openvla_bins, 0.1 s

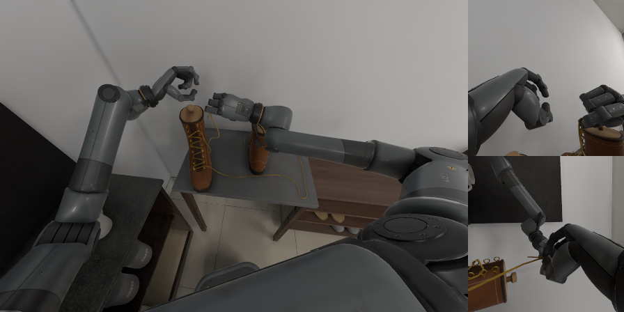R -76 -157 507, -75 -31 59, -61 -4 -79, 0, tips 17 38 108, 24 51 109, 6 45 65, -13 42 58. L -117 -221 507, 89 10 45, -20 96 19, 2, tips 17 -33 107, 25 -60 109, 6 -44 75, -13 -40 67. Base. Camera 629, 0 -65 -76

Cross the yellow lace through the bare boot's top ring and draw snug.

133 142 126 122 117 132 0 128 128 128 128 128 128 128 128 128 128 128 128 122 132 131 122 116 122 7 128 128 128 128 128 128 128 128 128 128 128 128 128 128 128
